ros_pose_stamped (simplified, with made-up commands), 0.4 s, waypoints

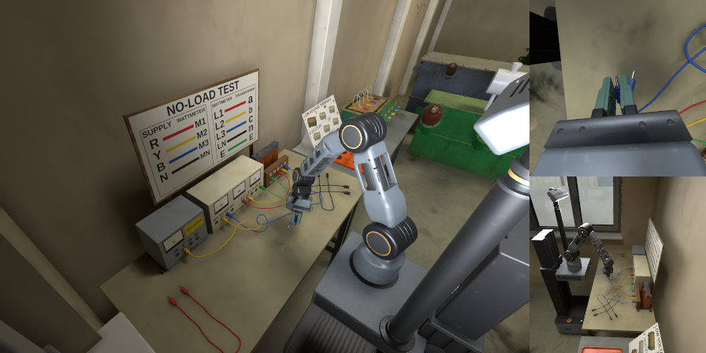R 387 -41 80, -14 34 -93, 95 31 -3, 11. Base. Camera 67 616 872, 47 -63 -62, -79 -61 2
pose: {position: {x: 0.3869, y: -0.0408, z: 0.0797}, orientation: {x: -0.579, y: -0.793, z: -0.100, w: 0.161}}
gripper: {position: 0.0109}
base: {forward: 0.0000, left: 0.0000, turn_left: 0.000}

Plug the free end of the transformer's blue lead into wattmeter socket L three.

pose: {position: {x: 0.4202, y: -0.0574, z: 0.0602}, orientation: {x: -0.725, y: -0.663, z: -0.135, w: 0.130}}
gripper: {position: 0.0000}
